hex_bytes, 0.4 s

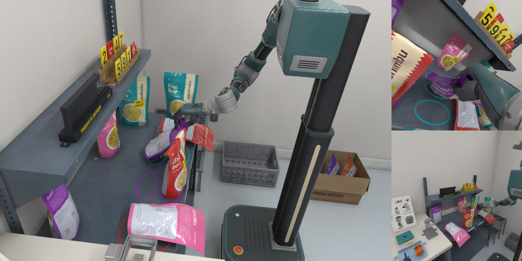R -22 679 1050, -36 93 10, -90 -37 22, 0, tips 17 49 120, 22 64 128, 4 62 126, -12 65 122, -30 93 108. Base. Camera 850, 3 55 84, 100 -5 0

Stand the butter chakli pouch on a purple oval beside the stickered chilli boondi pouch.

7FAB8F794B5C80F7CFFFF800800800800800800800800800800800800800800800800800800
